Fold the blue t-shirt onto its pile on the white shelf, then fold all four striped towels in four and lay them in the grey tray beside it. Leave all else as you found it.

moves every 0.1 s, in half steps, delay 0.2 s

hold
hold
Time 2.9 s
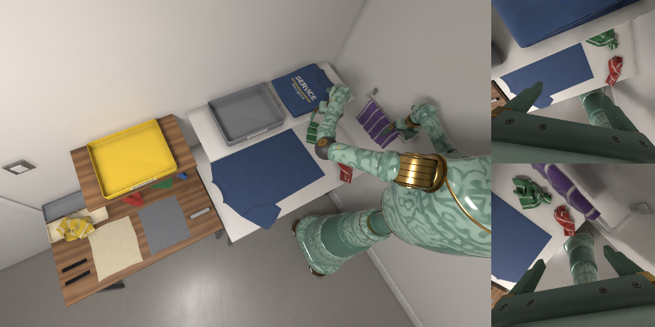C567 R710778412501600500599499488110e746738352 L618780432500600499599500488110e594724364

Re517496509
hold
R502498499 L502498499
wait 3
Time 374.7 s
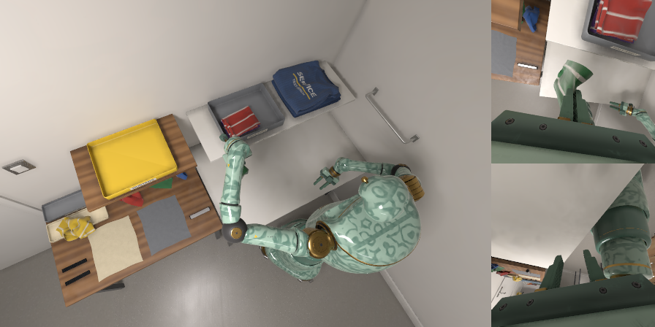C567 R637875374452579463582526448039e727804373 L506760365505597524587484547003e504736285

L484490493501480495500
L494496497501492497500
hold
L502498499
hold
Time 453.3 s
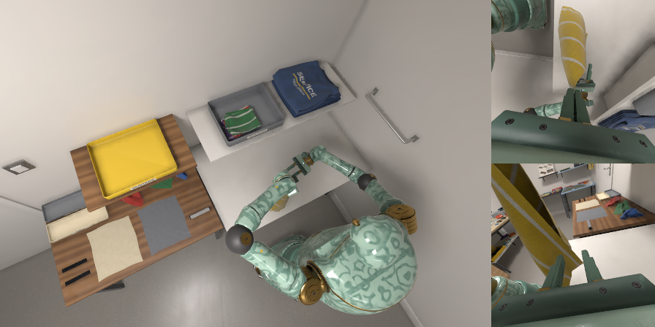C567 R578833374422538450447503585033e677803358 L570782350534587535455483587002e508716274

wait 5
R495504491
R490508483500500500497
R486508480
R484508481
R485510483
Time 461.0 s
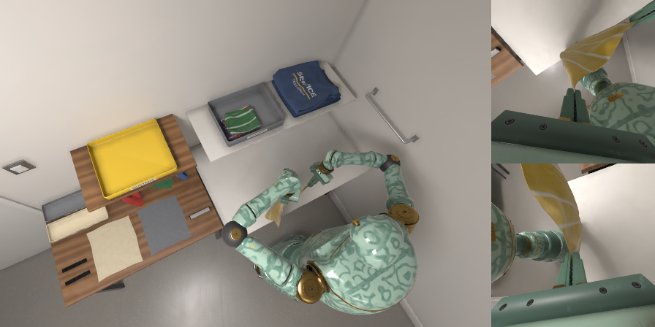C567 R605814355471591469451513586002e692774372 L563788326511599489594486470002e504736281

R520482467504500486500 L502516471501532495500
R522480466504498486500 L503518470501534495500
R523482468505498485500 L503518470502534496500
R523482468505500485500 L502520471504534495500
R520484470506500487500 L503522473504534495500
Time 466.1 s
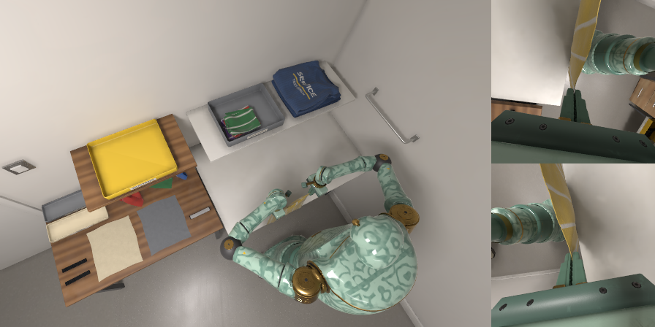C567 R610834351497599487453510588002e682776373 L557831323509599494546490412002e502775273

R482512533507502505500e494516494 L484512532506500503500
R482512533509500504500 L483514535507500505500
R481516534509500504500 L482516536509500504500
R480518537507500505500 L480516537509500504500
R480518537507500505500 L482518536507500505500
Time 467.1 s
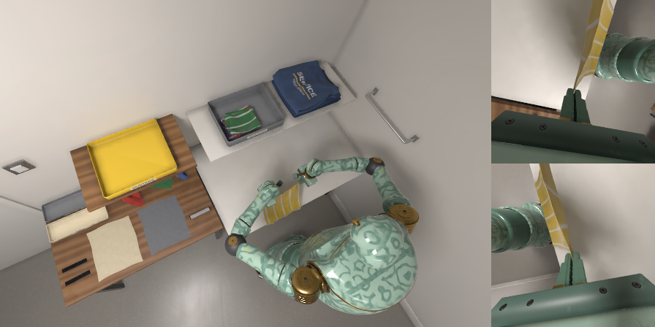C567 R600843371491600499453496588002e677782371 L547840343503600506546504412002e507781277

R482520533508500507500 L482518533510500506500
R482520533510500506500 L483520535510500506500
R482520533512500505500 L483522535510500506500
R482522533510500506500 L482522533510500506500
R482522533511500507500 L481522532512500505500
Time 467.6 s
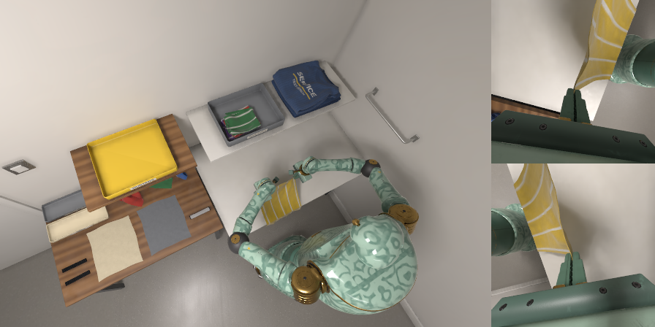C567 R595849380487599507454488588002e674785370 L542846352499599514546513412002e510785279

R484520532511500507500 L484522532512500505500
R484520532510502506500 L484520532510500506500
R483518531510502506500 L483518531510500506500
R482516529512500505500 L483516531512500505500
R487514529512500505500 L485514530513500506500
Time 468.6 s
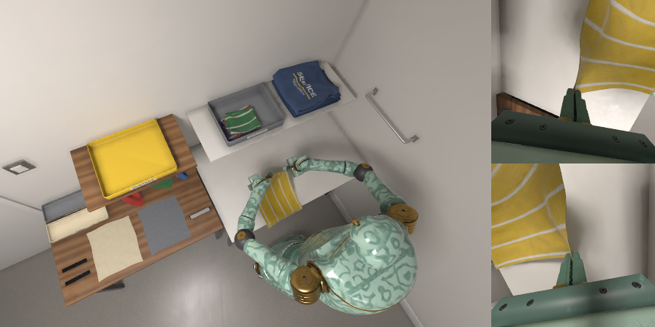C567 R586859397477594525456467584002e667791366 L533856369489594532544533416002e517790283

R486506524510500506500 L488508523509500504500
R488506523510500506500 L488506523510500506500
R489506520510500506500 L489506520510500506500
R488504519509500504500 L490504519510500506500
R489502518509500504500 L490502519509500504500
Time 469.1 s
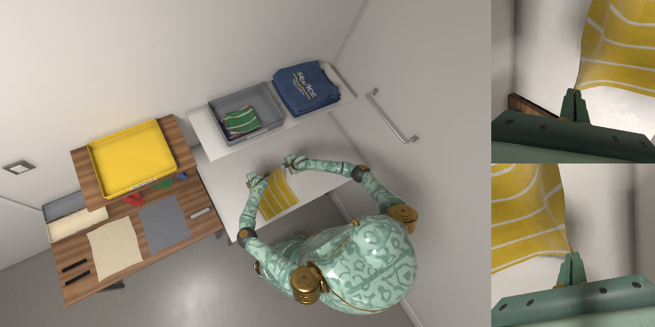C567 R582861404473590533458458580002e664792365 L529858376485591540542542420002e520792285

R495498512 L494500513
hold
R500498500 L502498499501500502500
L501498497
hold
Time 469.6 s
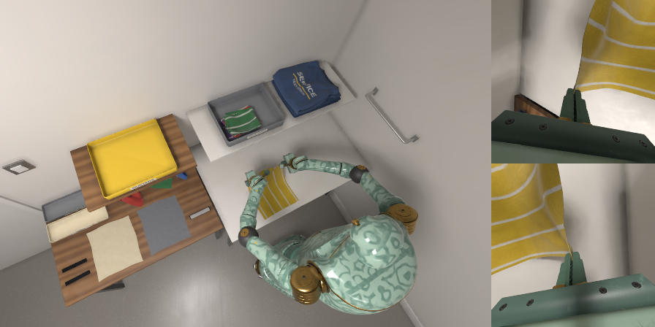C567 R581862407471588537459453578002e662793364 L528859379483588544541547422002e521792286

hold
hold
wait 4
R509500488501500502500 L509500488
R519500477 L517500474503498501500
R523502473504500502500 L522502466
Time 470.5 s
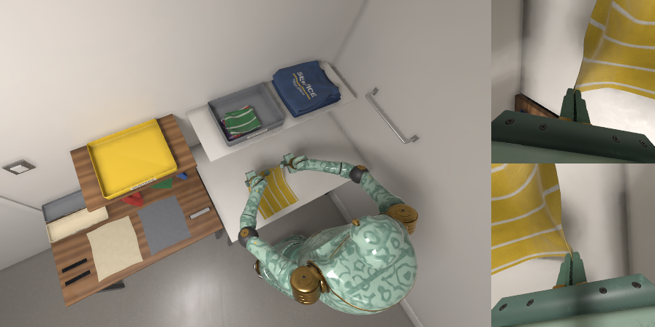C567 R581862407471588537459453578002e662793364 L528859379483588544541547422002e521792286

R521502472 L522502466503500501500
R521504472 L520504467
R521504472501500502500 L520506467501500502500
R522504471503500501500 L522506466503500501500
R521506469503500501500 L522506466504500502500
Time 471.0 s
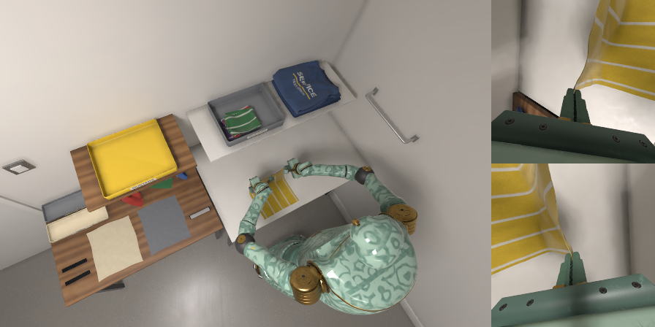C567 R586863399469587539459451577002e670795364 L533860370482587546541549423002e518795279

R520508470504498502500 L521508465
R521510469504500502500 L520510467504500502500
R521512469504500502500 L521514465504498502500
R521514469504500502500 L523514464504498502500
R520516467504498502500 L521516465504500502500
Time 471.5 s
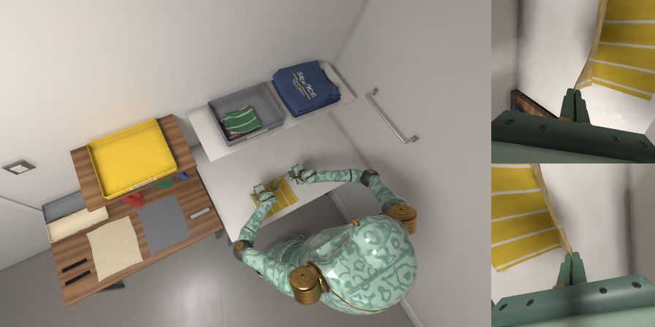C567 R592865391468585541460448575002e678798362 L539862361480585548540552425002e517799272

R520518467504500502500 L521520465504500502500
R521520469504500502500 L521522465504500502500
R520520470505500501500 L520522467504500502500
R520524470505498501500 L520526467505498501500
R518526471504498502500 L519526468505498501500
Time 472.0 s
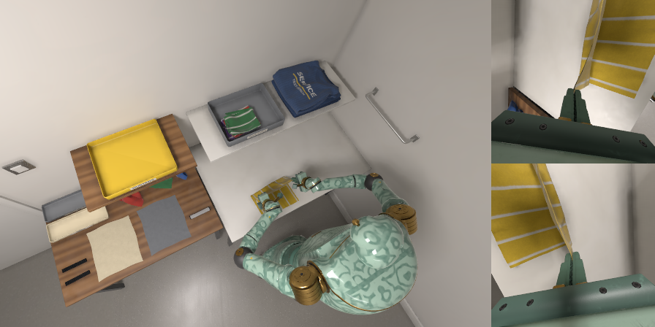C567 R598870383466583544461445573002e685802358 L545868351478583551539555427002e517804265

R518528471505500504500e514512485 L519530468506500503500
R517530474506500503500 L519532468505500504500
R517534474506500503500 L519536468505500504500
R515534475506500503500 L516536472506498503500
R514534476506498503500 L514536473506498503500
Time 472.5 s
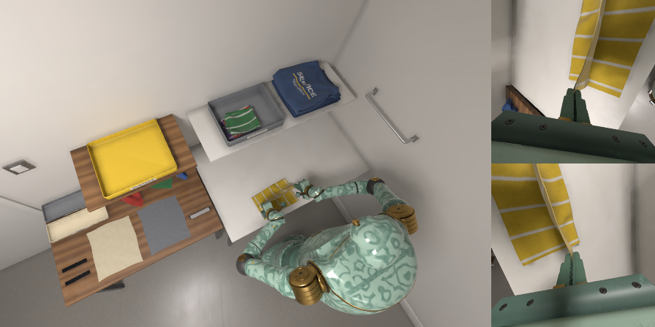C567 R602877375463580548461440570002e689806353 L550876343476580555539560430002e520809258

R512534477 L515536475505500501500e514514487
R513536479504500502500 L514540476504500502500e514512492
R514538480504500502500 L513542479504500502500
R514542480504500502500 L515546478504500502500
R510542481504500502500 L513546479504498502500
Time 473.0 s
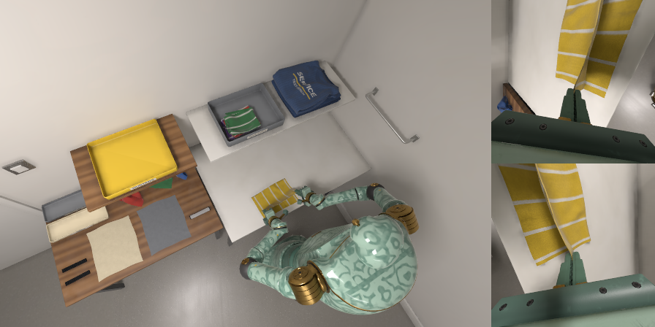C567 R606887369461577551462436567002e690810347 L554886336473577558537564433002e524813254

R509540483504500502500 L511544480504498502500
R510536485505498501500 L511538482504500502500
R507526489505498501500 L506528487504500502500
R505516493504500502500 L505518493
R501506497 L501508497503500501500
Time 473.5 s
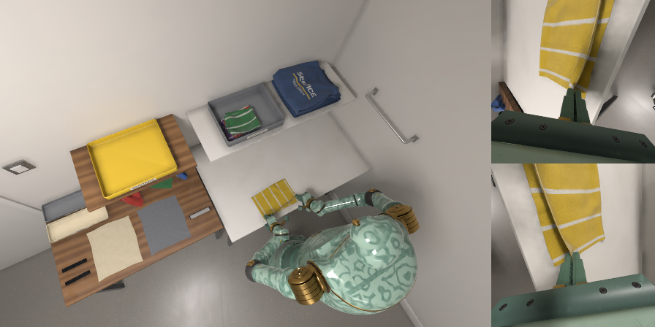C567 R609898364459574554463433564002e690815341 L557898331471574561536567435002e531818251

R500502500500500500510 L499502498502500499510
R500498500500500500506 L499500498500500500507
R500498500500500500503 L500498500500500500509
R502496499 L500496500
R501494497500500500512 L500492500500500500508
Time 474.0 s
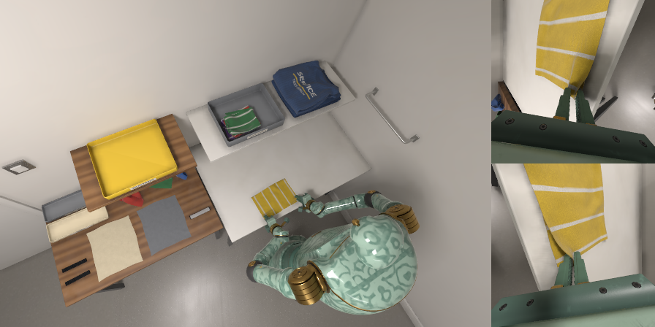C567 R609899364459573555464432564006e689816339 L557900330471573562536568436012e533819251

R501492497 L501492497
R502492496 L502492496500500500510
R506490494 L504490491
R510488489500500500504 L505488485
R514486485e515494503 L507486477
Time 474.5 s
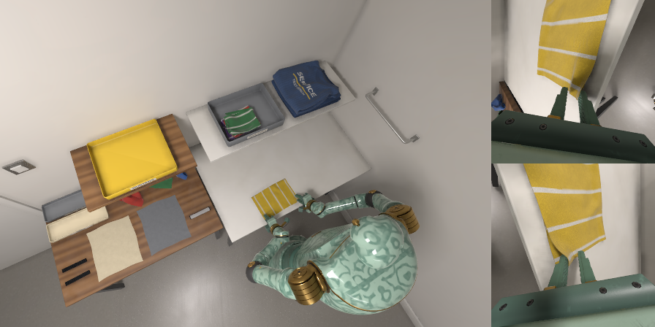C567 R609898363459573554464432564020e690816339 L558898330471573562536568436022e532819250

R515484482 L508484474500498500504
R515480482 L506480478
R513480483500500500504 L503480482500500500500
R510480485494500497500 L502478487494502497500e479488496
R507478489486502492500 L500476493487502494504
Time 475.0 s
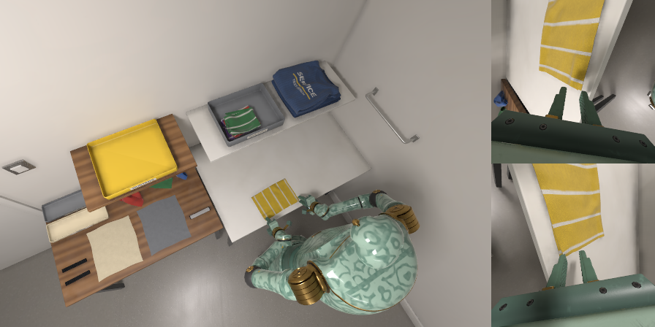C567 R613893359459573554463432564028e695814339 L559894324471573561537568436026e530818245

R505474493483502491500 L498474497483502491500
R505470493483502491504 L496470498483502491500
R507466492483502491500 L498466497483502491500
R506462490482502489500 L499462498482502489504
R505458493482502489500 L498460501482502489500
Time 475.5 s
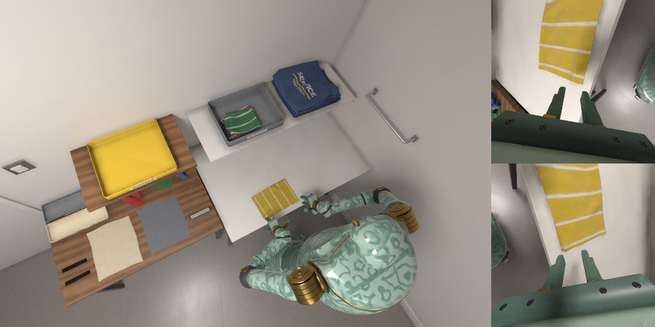C567 R615886356465582545460443572032e699811342 L559887322477582552540557428030e524815245

R503456494483502491504 L495456503483502491500
R504454495483502491500 L495454503483502491500
R502456496483500491500e495480526 L496454505483502491500
R501470497490500494500e495486519 L498470504
Re497494506 L499490503497500499503
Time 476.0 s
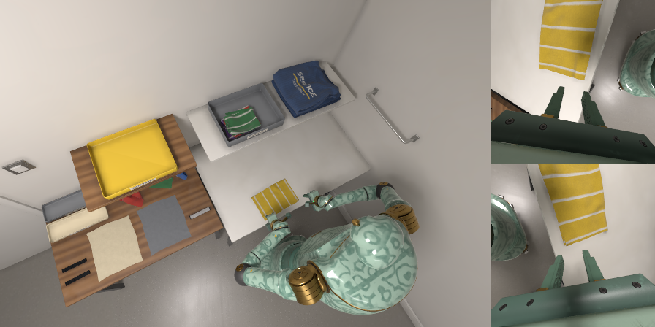C567 R616875354473591532457459581036e700806348 L558875323486591538543541419034e519810248

L500500500500500500500
L502500499
hold
hold
B501501496
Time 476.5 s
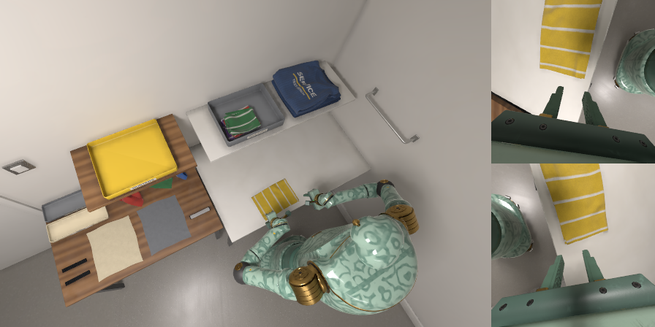C567 R616872354475592529457462582036e699804350 L558872323487592536543538418037e517808249

B505502485
B510504469
B515505454
B519507442
R500500500 B521508434
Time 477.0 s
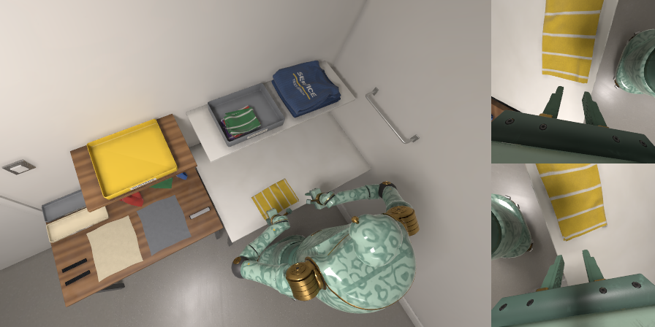C567 R620872356476592531462462584036e702804348 L560872329490592537538538416037e515808256

B522508431
B522507431
B521507437
B518507446
B513505459
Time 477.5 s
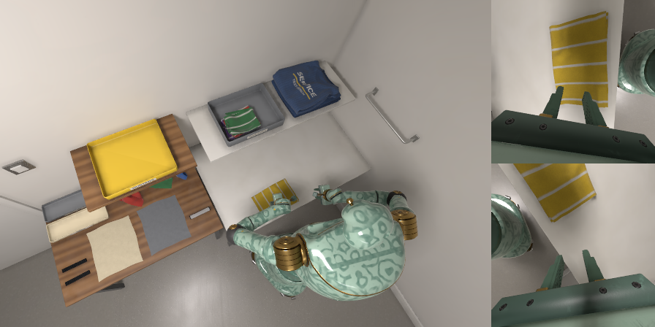C567 R634872363485592535484462591036e711804335 L569872352499592538516538409037e508808291

B508503473
hold
hold
hold
hold
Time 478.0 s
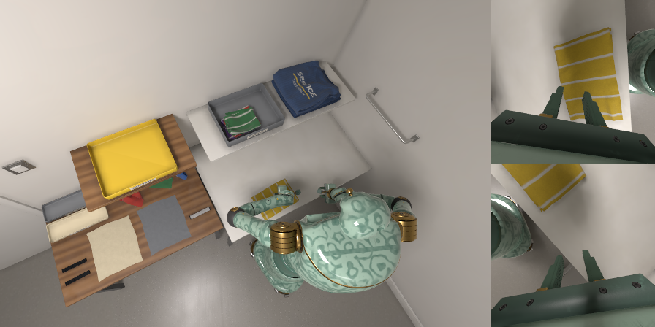C567 R641872365489592537494462592036e716804328 L575872361503592538506538408037e508808310

hold
hold
hold
R472502491497510502500 L486502504496512500500
R444504484493522504503 L474504511492522502500
R433506481492526507500 L469506514490526503500
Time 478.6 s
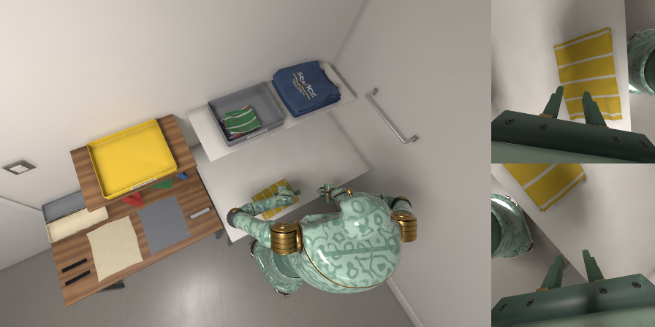C567 R641872365489592537494462592036e715804328 L575872361503592538506538408037e508808310

R438506481492526507500 L472508512489528502503
R440508480492526507500 L476508510489528502500
R441508481491526505500 L478508510489526502500
R443508482491526505500 L479508512489526502500
R444508484492526507503 L483510510489528502500
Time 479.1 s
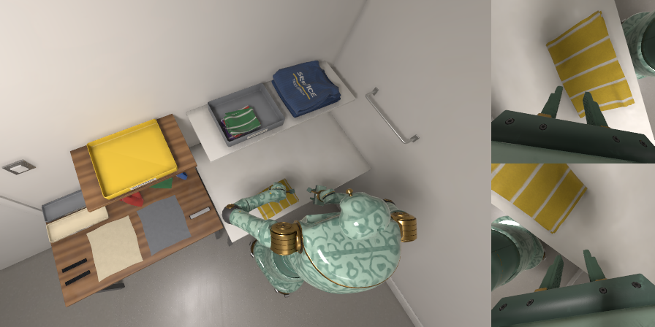C567 R625874361491594533517469594039e700815327 L568874364509595528483530406040e502801313

R449510484492526507500 L486510508490528503500
R451510484492526507500 L488510507492526502503
R453510483492526507500e450512490 L491510505491526501500
R456510484494526506500 L493510504489526502500
R460512486494524506500 L496510505490524503500
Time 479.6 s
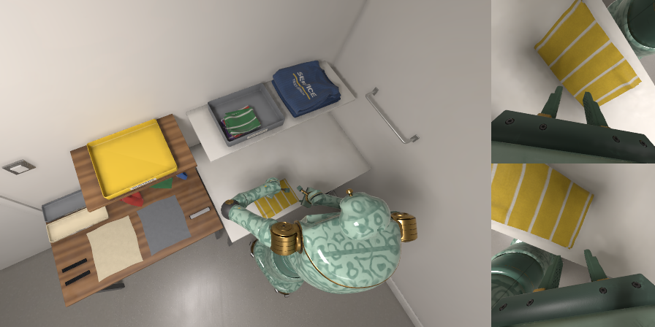C567 R611877356494596527541478588042e684821323 L564877367513598517460521411043e501797317

R460512486492522507500 L498512504492522502500
R461512485492520507500 L502514503492522502500
R461512485493520504500 L503514505492522502500
R462514487493520504500 L504514507492522502500
R465516488494520506500 L507516508492522502500
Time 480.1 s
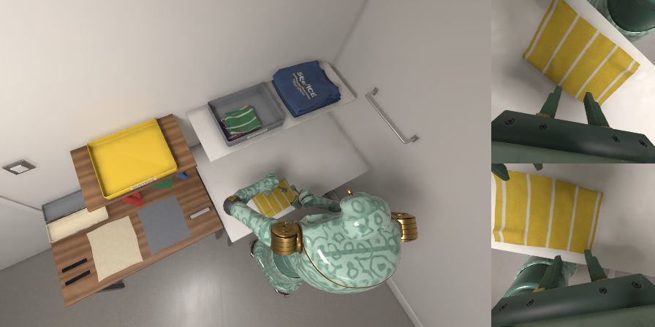C567 R599881352494597522561486578042e672824319 L563881368513599505440512421043e504796322

R468516489494522506500 L510516508492522502500
R470516488494522506500 L511516507492522502500
R470518488494520506500 L513518506492522502500
R471518489494520506503 L516520507492522502500
R473518490494522506500 L517520509492522502500
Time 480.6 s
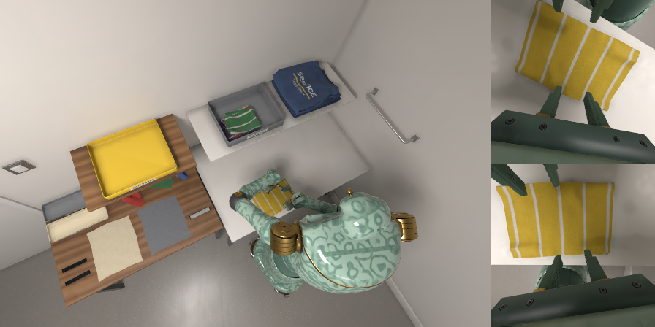C567 R590885349494598517576494565042e661824316 L565885370511599495425505435043e511798327

R478518490493520504500 L517518509494520501500
R487510494497512502500 L513510506496512500500
hold
hold
hold
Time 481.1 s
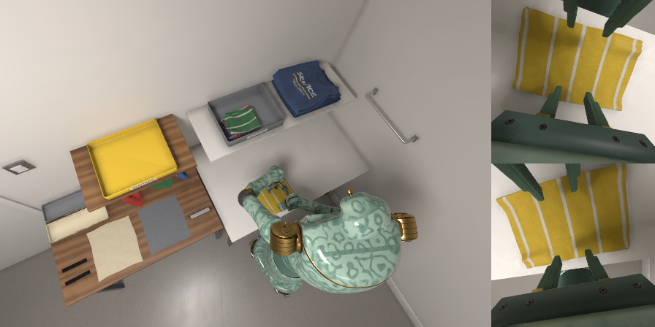C567 R584890347493599513586500551045e654823314 L568890372508599486414500449043e521800332

R500520500e503496517 L501520497
R500540500e499494522 L502538496
R501542502e495494515 L504542495
R500534500e492492514 L503536498
R499528498e495492515 L502530496
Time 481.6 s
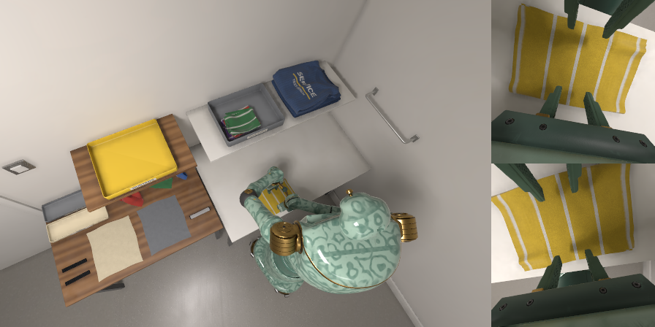C567 R584894347493599514586499551045e654823317 L569894372508599486414500449043e524802332

R500524500e494494513 L502524496
R500516500498502501500e495494512 L502516499500502500500
R500508500e497494511 L503508501
R500504500500500500497e499498505 L502504499
Re501500502
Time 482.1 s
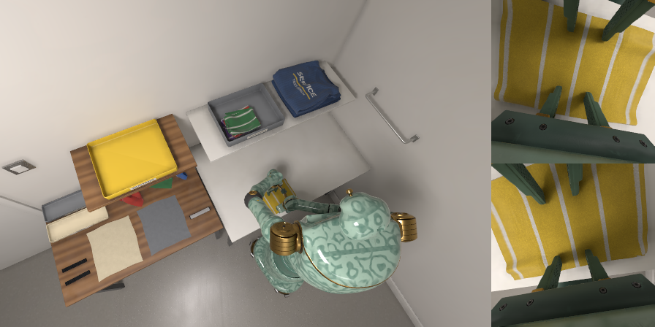C567 R584902347492599513586500551045e652821320 L569902371508599486414500449043e529805331

hold
hold
R502502499500500500494 L499502498500500500493
hold
hold
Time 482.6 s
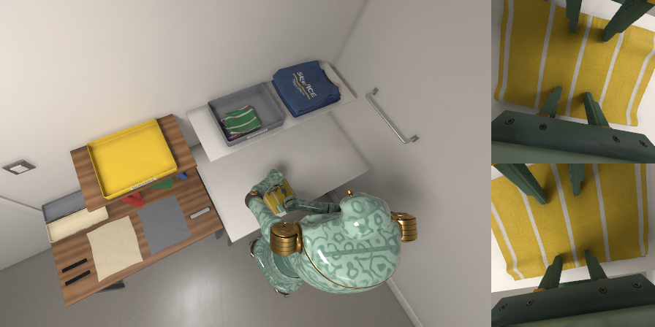C567 R583902347492599513586500551036e652820321 L570902371508599486414500450043e530806331

hold
R500502500500500500494 L499504498500500500494
hold
hold
R502502499500500500494 L499502498500500500494
